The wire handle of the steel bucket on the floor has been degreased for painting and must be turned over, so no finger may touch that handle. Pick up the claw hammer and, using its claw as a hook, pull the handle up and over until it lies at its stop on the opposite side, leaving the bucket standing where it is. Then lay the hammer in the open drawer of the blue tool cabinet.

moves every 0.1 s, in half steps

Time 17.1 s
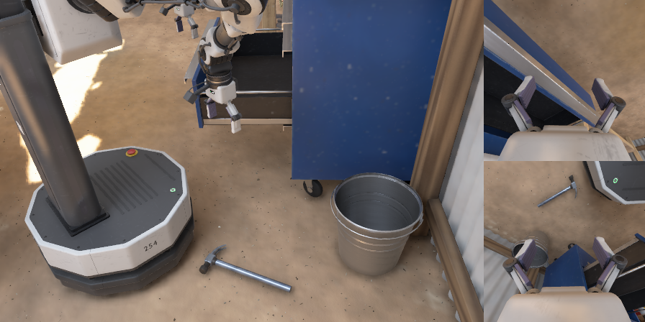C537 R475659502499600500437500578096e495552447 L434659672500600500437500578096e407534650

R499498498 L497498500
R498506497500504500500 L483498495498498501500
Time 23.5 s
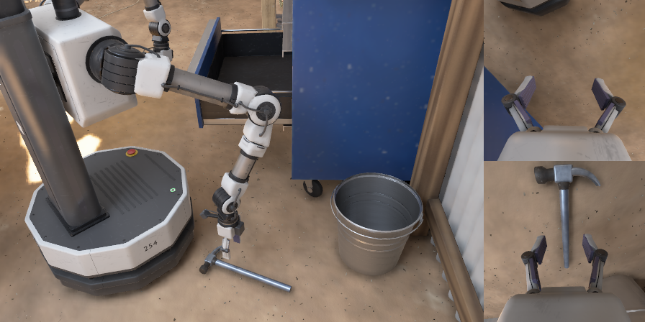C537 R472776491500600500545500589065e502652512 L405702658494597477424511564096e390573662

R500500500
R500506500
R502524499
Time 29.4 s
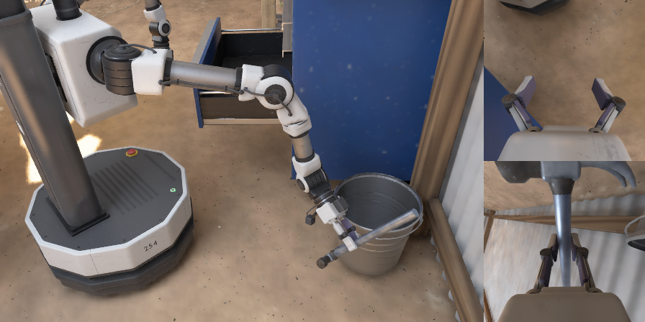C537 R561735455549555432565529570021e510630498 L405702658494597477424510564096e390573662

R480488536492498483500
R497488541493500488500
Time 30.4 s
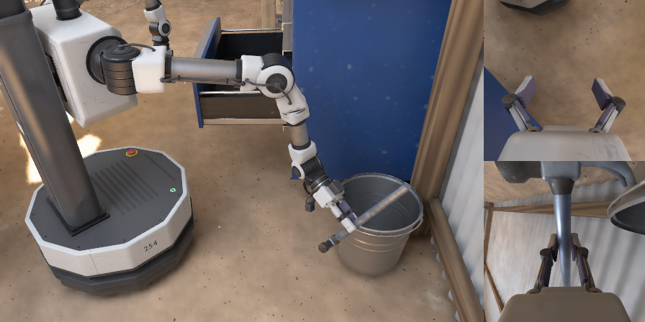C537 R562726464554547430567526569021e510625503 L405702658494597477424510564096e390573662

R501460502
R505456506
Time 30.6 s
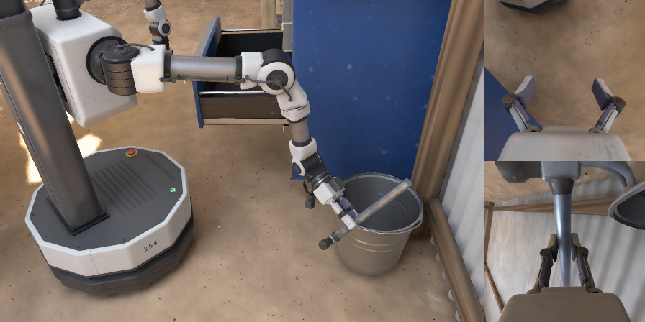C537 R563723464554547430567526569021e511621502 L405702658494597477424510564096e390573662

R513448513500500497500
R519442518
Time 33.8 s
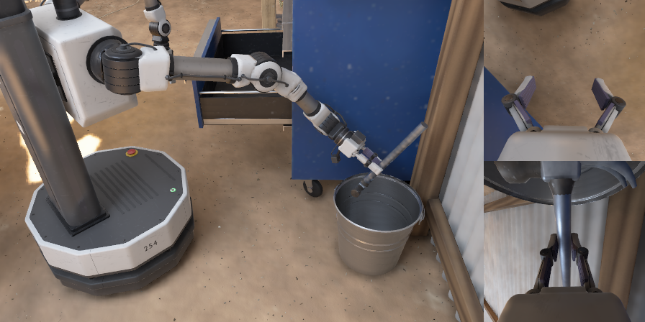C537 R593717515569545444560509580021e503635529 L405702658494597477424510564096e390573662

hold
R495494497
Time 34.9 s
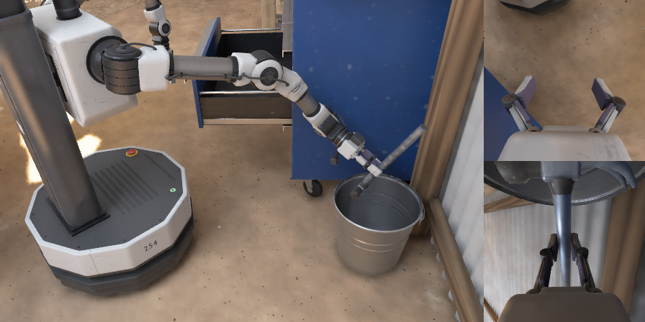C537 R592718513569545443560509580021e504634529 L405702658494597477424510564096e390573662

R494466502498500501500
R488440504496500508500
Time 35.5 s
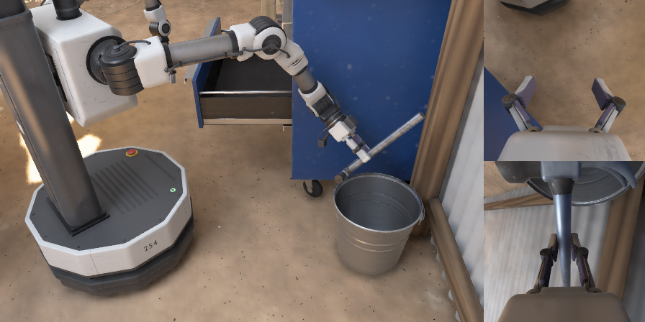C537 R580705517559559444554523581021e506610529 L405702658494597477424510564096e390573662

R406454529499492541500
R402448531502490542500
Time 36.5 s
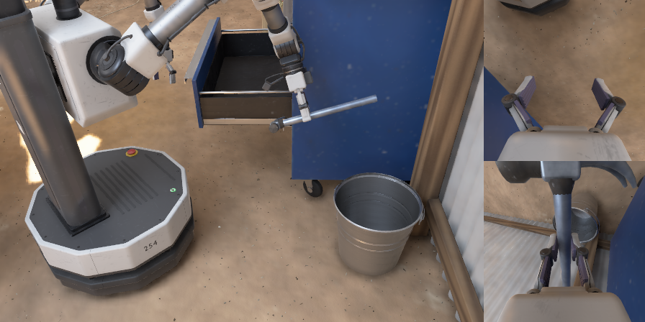C537 R537676532524588458517538591021e491562526 L405702658494597477424510564096e390573662

R396422524505490532500
R397426521505490535500
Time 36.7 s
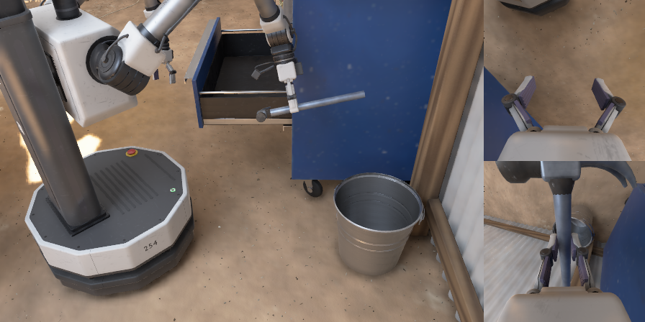C537 R525667535514591461508538592021e486554525 L405702658494597477424510564096e390573662

R391428520505490535500
R391430520505490535500
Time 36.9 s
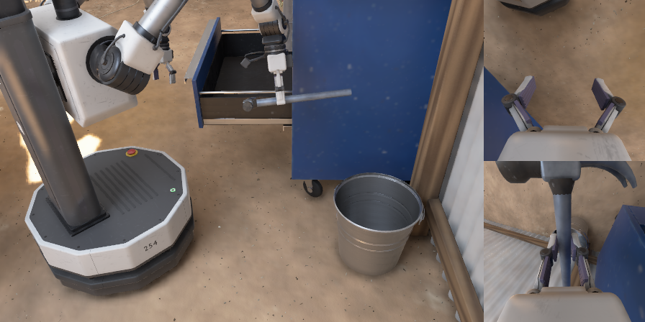C537 R515661537504593463501537593021e480548525 L405702658494597477424510564096e390573662

R387432521504490538500
R386436524505490539500
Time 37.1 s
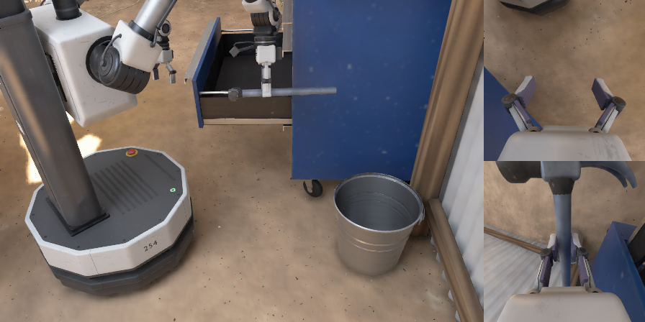C537 R504655539494593464493535593021e473543526 L405702658494597477424511564096e390573662

R387442528507488541500
R392446534508488539500
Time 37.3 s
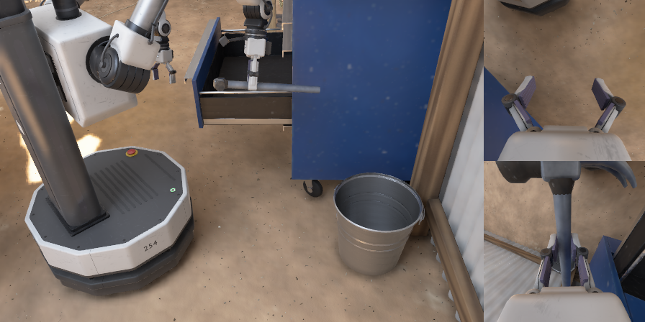C537 R494650542484593466484532593021e467539527 L405702658494597477424510564096e390573662

R400452544511486540500
R409458556513486538500
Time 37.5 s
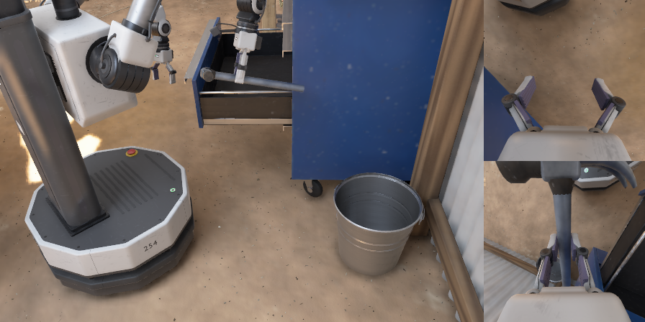C537 R487647545476591467478528594021e460536531 L405702658494597477424511564096e390573662

R425468572517484538500
R441480590520484532500
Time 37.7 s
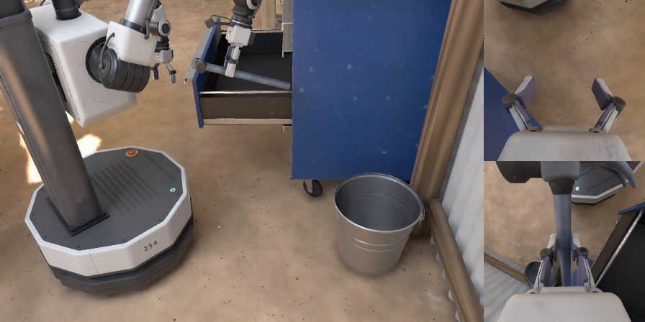C537 R478643554465589471468517593021e455536536 L405702658494597477424511564096e390573662

R462494607525482526500
R481506617528482519500
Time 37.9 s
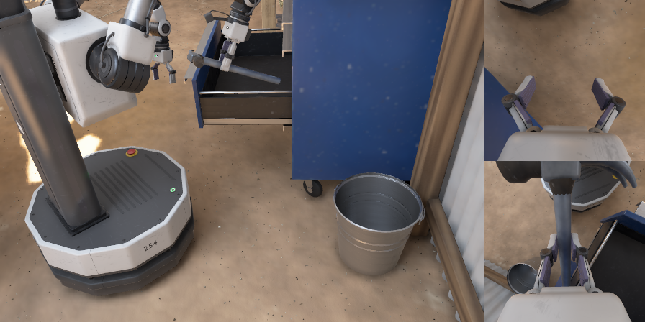C537 R475643565459588476461507592021e452538543 L405702658494597477424511564096e390573662

R500518622527482512500
R512528621528484506500
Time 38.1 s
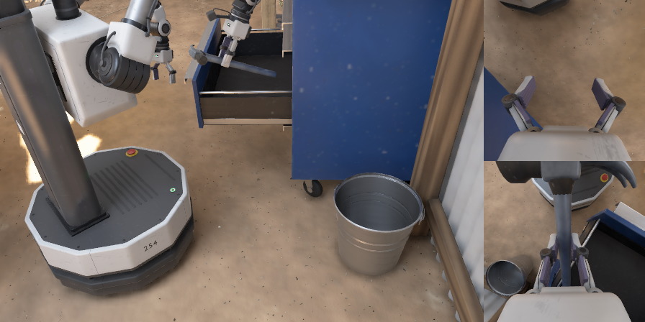C537 R475645576458588480455498589021e452542550 L405702658494597477424511564096e390573662

R520536619528484500500
R526540617528484496500
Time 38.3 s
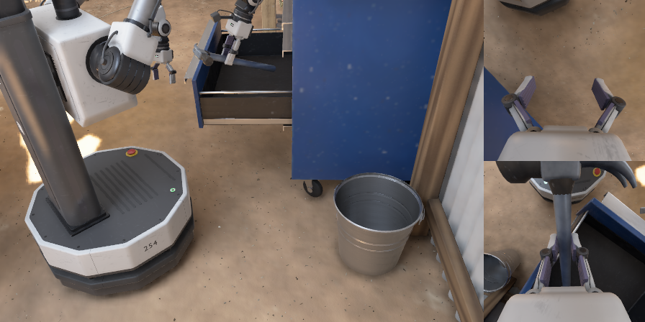C537 R477648585458589485451492587021e453548555 L405702658494597477424511564096e390573662

R529544614527486492500
R531548613527488489500
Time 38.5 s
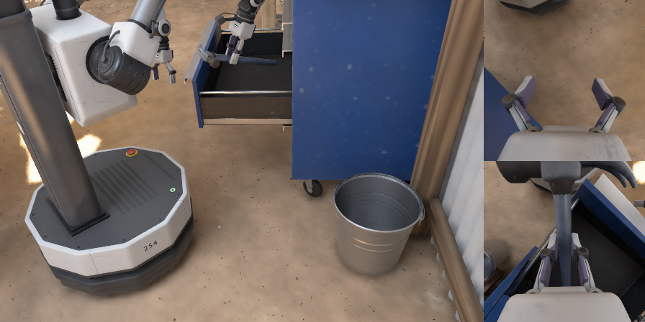C537 R481654598462592491446485583021e454553561 L405702658494597477424511564096e390573662

R531550610527488489500
R532552608526488487500
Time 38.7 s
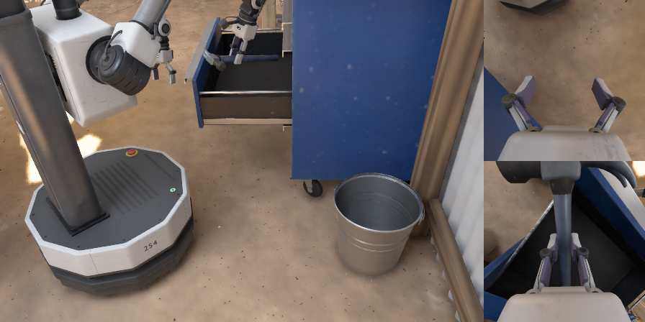C537 R483658606464593496443482580021e456559565 L404702658494597477424511564096e390573662

R532556605526488485500
R534562604526486482500
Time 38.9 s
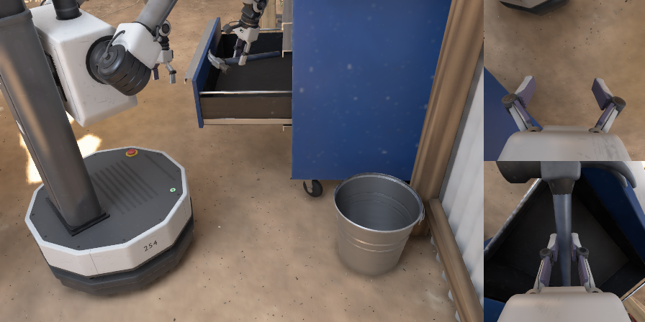C537 R486664616469595501438479576021e458566569 L405702658494597477424511564096e390573662

R535570595525484480500
R536578584523480477500
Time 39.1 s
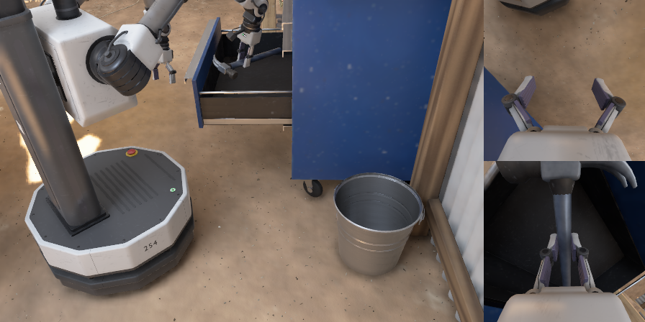C537 R491673628476597508431477569021e460574572 L404702658494597477424511564096e390573662

R537590563516476475500
R537600540509472473500
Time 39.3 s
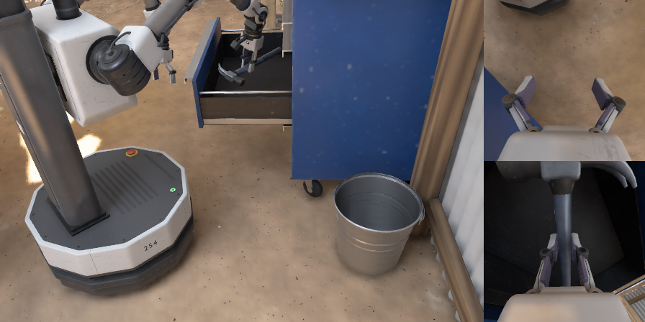C537 R494682633484598511424480562021e462582575 L404702658494597477424511564096e390573662

R533606510499470473500
R526602487493472478500
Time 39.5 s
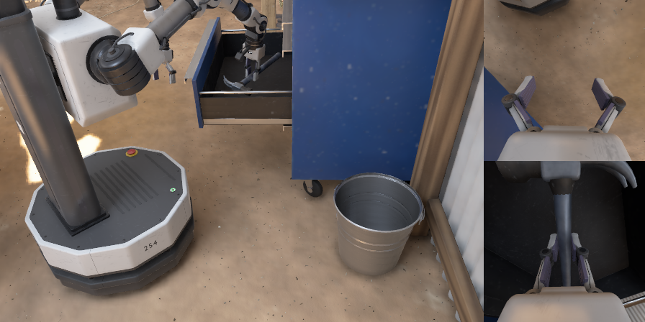C537 R498693634491599508417488554021e463591577 L405702658494597477424511564096e390573662

R519588475489476483500
R511574476490482487500
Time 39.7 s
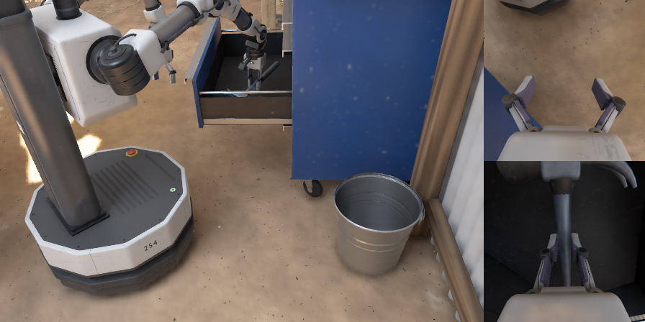C537 R499700632494600505413492549021e465598578 L405702658494597477424511564096e390573662

R508558481494488492500
R503546485496494495500
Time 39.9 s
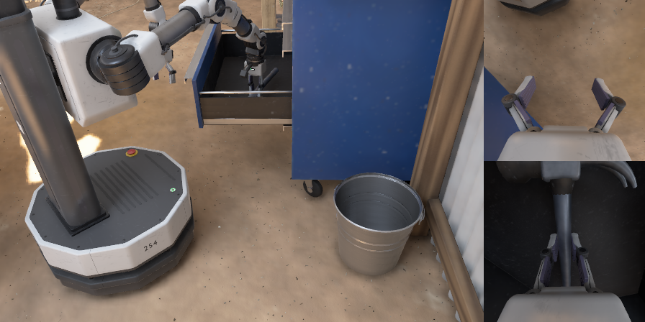C537 R500707630497600501410497544021e466602578 L404702658494597477424511564096e390573662

R503534490
R499524493
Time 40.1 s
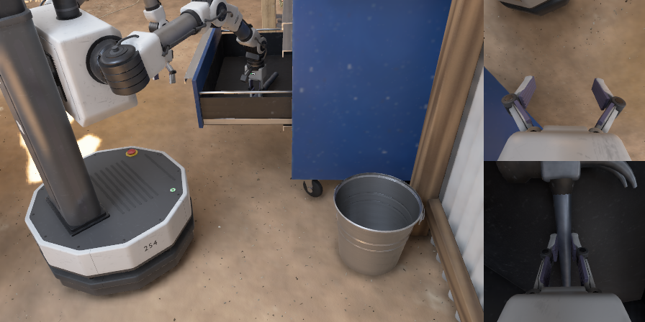C537 R500711629498600501410497544021e466606578 L404702658494597477424511564096e390573662

hold
R499500498
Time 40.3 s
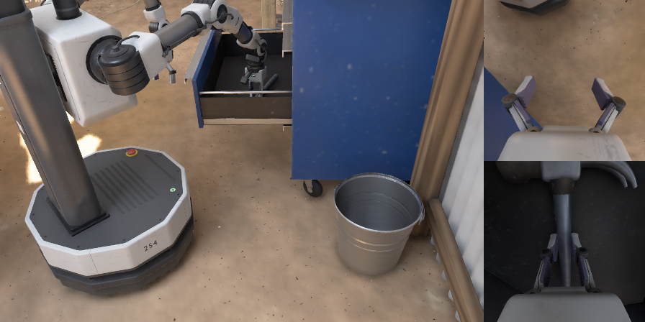C537 R500712629498600501410498544021e466607578 L404702658494597477424511564096e390573662

R499494498502498499500
R499494498
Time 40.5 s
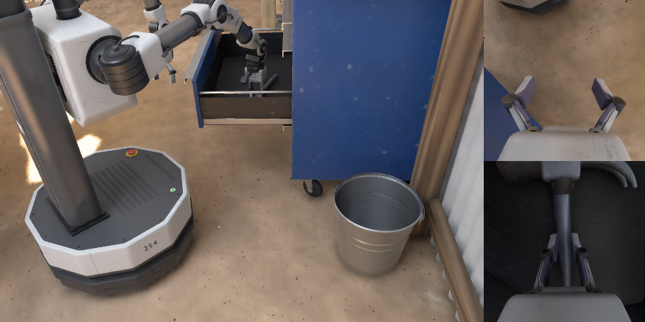C537 R500712629498600500410498544021e466607578 L404702658494597477424511564096e390573662

hold
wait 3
R502496499
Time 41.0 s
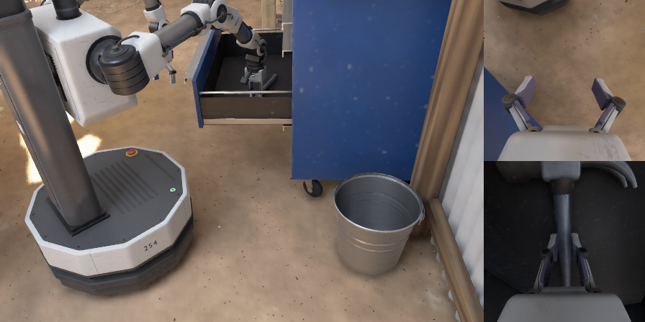C537 R500712629498600501410498543021e466607578 L404702658494597477424511564096e390573662

R502498499
hold
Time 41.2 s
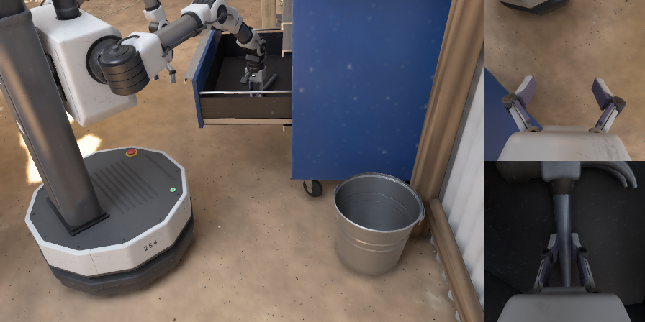C537 R500712629498600501410498543021e466607578 L404702658494597477424511564096e390573662

hold
R499500498501500502539
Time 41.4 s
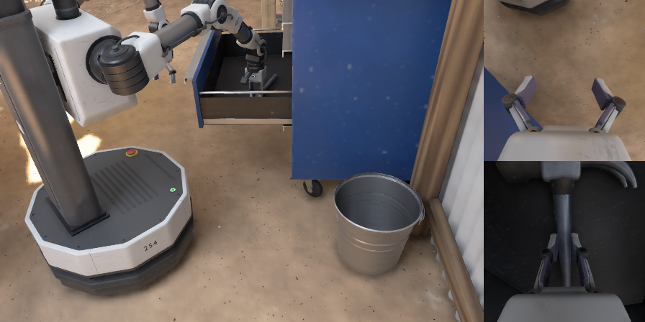C537 R500712629498600501410498543021e466608578 L404702658494597477424511564096e390573662

hold
hold
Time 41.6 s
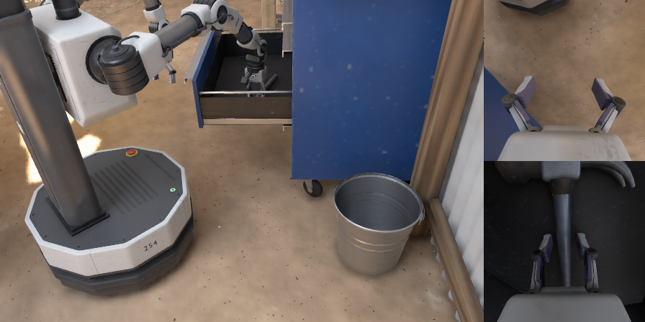C537 R500713629498600501410498543056e467608578 L404702658494597477424511564096e390573662

hold
R499494498
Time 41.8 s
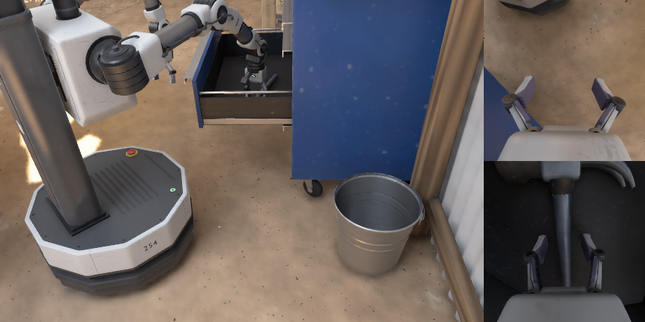C537 R500713629498600501410497543060e467608578 L404702658494597477424511564096e390573662

R499470498
R494442499498500504500
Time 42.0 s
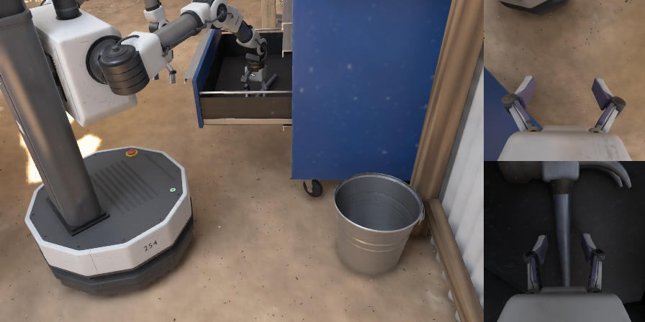C537 R500710629498600501410497543060e466606578 L405703658494597477424511564096e390573662

R483408498493502511500
R468390498488502520500
